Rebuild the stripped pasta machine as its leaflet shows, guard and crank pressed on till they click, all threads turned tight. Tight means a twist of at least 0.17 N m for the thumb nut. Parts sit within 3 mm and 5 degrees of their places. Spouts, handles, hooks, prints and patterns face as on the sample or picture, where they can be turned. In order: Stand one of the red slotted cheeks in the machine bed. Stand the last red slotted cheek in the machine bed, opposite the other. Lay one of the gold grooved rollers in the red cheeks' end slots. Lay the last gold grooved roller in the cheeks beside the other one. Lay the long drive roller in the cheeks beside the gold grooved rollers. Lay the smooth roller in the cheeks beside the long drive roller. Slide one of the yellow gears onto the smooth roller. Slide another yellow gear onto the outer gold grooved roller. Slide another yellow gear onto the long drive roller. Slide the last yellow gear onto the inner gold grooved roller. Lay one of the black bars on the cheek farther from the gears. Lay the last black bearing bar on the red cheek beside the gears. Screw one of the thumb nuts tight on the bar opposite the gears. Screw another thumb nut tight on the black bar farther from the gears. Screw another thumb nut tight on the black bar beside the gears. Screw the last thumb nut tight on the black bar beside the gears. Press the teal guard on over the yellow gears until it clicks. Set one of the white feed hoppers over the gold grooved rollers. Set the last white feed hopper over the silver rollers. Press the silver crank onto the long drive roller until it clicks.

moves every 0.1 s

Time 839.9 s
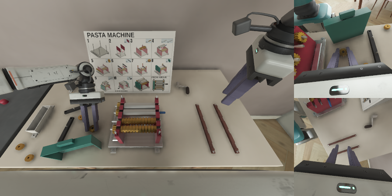C553 R568571306501600500547500588037e628511262 L438617295505571429400500493029e391541288 E500553

L504477499495504482500
L506480499493505476500
L509485499493505472500
L512489499495504471500
L514491499497503471500
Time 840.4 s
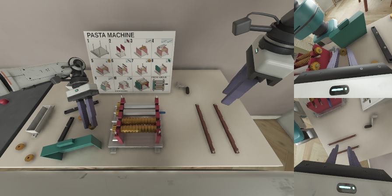C553 R568571306500600500547500588037e628511262 L442606295528556422410544499029e388544285 E500553

L516492499498502470500
L516492500498501470500
L515492501500499471500e501513498
L515492501501498471500
L515492500503497471500
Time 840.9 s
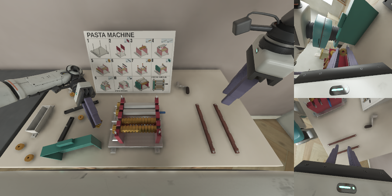C553 R568570306500600500547500588037e628511262 L450602295552532421448585500029e389552283 E500553

L515493501504496470500
L515494501504495471500
L515495501504494473500
L514496501504495480500
L511497501503496488500
